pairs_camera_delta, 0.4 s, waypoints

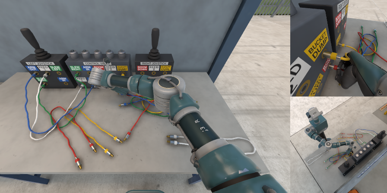R -131 -51 705, -15 17 97, 98 12 13, 0, tips 17 40 106, 18 58 108, 7 45 63, -10 43 57, -22 42 51. Base. Head 0 47. Camera 516, 0 -68 -73

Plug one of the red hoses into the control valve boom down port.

position x=+1 y=+0 z=+1 rotation rx=+0.0 ry=-0.1 rz=-0.3 grip=+1 thumb thumb_x=+4 thumb_y=+19 thumb_z=-14 index index_x=+5 index_y=-21 index_z=-14 middle middle_x=+0 middle_y=-1 middle_z=+1 ring ring_x=+0 ring_y=+0 ring_z=+0 little little_x=+1 little_y=-1 little_z=+0 | head pan=-0.5 tilt=-0.2
